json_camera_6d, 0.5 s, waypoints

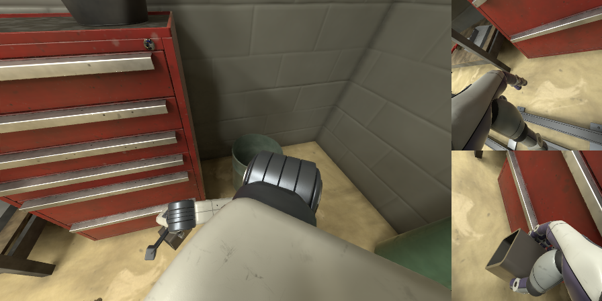R -194 296 569, 10 74 67, -85 -28 44, 69, tips 16 6 124, 21 90 126, 4 90 126, -12 90 121, -27 89 109. L -326 463 404, 4 72 69, 78 41 -47, 96, tips 15 12 123, 23 -106 124, 6 -107 125, -10 -40 66, -21 -39 60. Base. Head -63 46. Camera 1017, 0 -70 -72
{"right": {"position": [-0.194, 0.296, 0.569], "rotation": [-0.511, 0.611, -0.605, -0.854, -0.280, 0.438], "gripper": 0.069, "thumb": [0.016, 0.006, 0.124], "index": [0.021, 0.090, 0.126], "middle": [0.004, 0.090, 0.126], "ring": [-0.012, 0.090, 0.121], "little": [-0.027, 0.089, 0.109]}, "left": {"position": [-0.326, 0.463, 0.404], "rotation": [0.621, -0.560, 0.549, 0.783, 0.411, -0.466], "gripper": 0.096, "thumb": [0.015, 0.012, 0.123], "index": [0.023, -0.106, 0.124], "middle": [0.006, -0.107, 0.125], "ring": [-0.010, -0.040, 0.066], "little": [-0.021, -0.039, 0.060]}, "base": [0.000, 0.000, 0.000], "head": [-1.096, 0.798]}

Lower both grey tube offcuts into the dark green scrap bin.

{"right": {"position": [-0.072, 0.305, 0.654], "rotation": [0.043, 0.681, -0.731, -0.987, 0.141, 0.072], "gripper": 0.054, "thumb": [0.016, 0.040, 0.119], "index": [0.021, 0.072, 0.125], "middle": [0.004, 0.081, 0.124], "ring": [-0.012, 0.085, 0.122], "little": [-0.028, 0.087, 0.110]}, "left": {"position": [-0.326, 0.462, 0.404], "rotation": [0.619, -0.561, 0.549, 0.784, 0.411, -0.465], "gripper": 0.096, "thumb": [0.015, 0.012, 0.123], "index": [0.023, -0.106, 0.124], "middle": [0.006, -0.107, 0.125], "ring": [-0.010, -0.040, 0.066], "little": [-0.021, -0.039, 0.060]}, "base": [0.000, 0.000, 0.000], "head": [-1.093, 0.798]}
